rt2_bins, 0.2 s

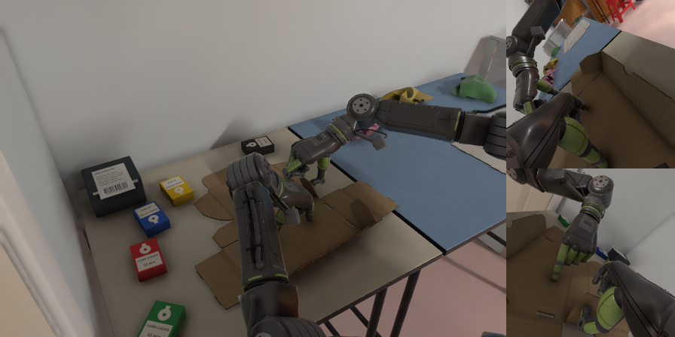R 623 28 41, 6 30 -95, 18 94 30, 27, tips 17 17 107, 17 75 107, 6 44 75, -10 41 66, -21 39 60. L 550 108 13, 12 -1 -99, -1 100 -1, 68, tips 14 11 123, 14 -99 126, 7 -45 65, -10 -43 57, -22 -41 52. Base. Camera 71 494 616, 69 -42 -59, -54 -84 -3

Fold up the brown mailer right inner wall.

0 128 114 145 115 131 128 189 127 129 128 128 128 128 128 128 128 128 128 128 128 128 128 128 128 128 128 128 128 115 128 130 127 128 126 127 128 129 130 128 129 130 129 129 130 128 128 128
